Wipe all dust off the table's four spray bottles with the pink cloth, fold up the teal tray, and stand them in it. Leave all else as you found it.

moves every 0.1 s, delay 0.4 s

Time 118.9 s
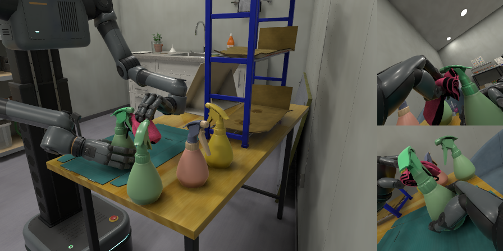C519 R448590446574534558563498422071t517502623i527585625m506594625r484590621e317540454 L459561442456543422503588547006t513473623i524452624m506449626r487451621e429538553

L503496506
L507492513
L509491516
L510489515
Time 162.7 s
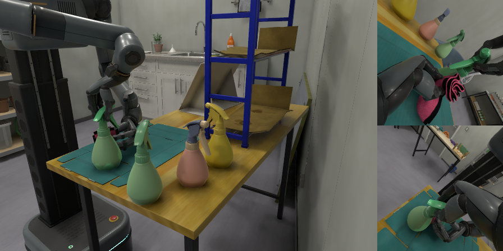C519 R432559441499600500407499536010t516532623i525559626m506559625r486558622e377485415 L432586455441508420421476556005t510472623i524452624m506448627r487452621e400543580

hold
hold
R500499500 L504500504
R501495500500502500500 L509499509
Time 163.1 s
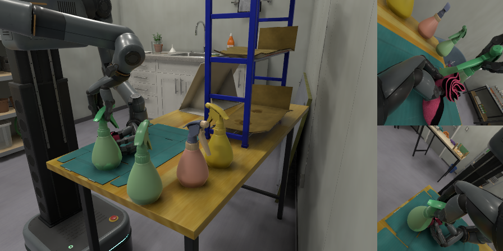C519 R433559441499600500407499536010t516532624i525559626m506559625r486558622e377485414 L435589455435511424424478561005t510472623i524452624m506448627r487452621e405543576

R501494500500510500500 L511498511
R501495500499520500500 L509498511
R500497499499532500500 L507498510
R500499498500542500500e476500486 L506498508
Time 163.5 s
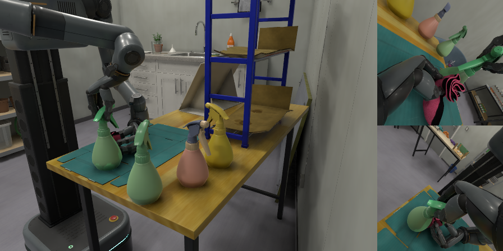C519 R432558441500600500407499536011t516531624i524558626m506558625r486558622e377485414 L436589456436512424424478561005t510472623i524452624m506448627r487452621e405543577

R500500498500546499500 L506499507
R501499498500547500500 L506499507
R500498499500547500500e464497485 L504498506
R500499499500548500500 L502498504500499500500
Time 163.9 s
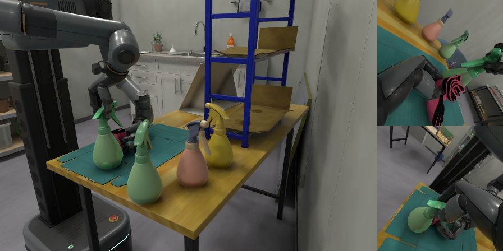C519 R433557441500600499432500573011t516531624i524558626m506558625r486558622e370485410 L441588461436512424424478561005t510472623i524452624m506448627r487452621e406542580

R499499499500548499500e459490487 L502497503
R499499499500547499500 L502497502500499500500
R499499498500547499500 L500498499
R499499499500545500500 L497500497
